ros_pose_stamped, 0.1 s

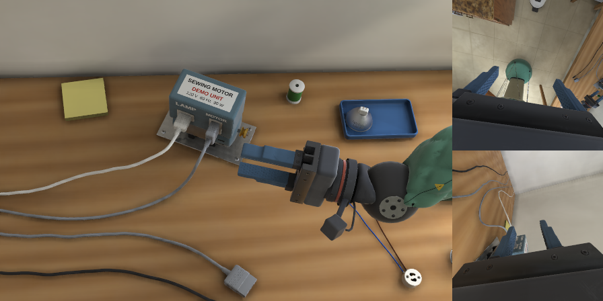R 415 -721 171, 96 -27 0, 0 0 100, 49. L 641 -34 562, 0 0 -100, 0 -100 0, 110. Camera 524 -327 954, -9 -46 -88, -100 7 6
right_pose: {position: {x: 0.4148, y: -0.7210, z: 0.1715}, orientation: {x: 0.566, y: 0.426, z: 0.426, w: 0.563}}
right_gripper: {position: 0.0487}
left_pose: {position: {x: 0.6408, y: -0.0344, z: 0.5622}, orientation: {x: -1.000, y: 0.000, z: 0.001, w: 0.001}}
left_gripper: {position: 0.1100}

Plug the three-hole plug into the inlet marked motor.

finished: true
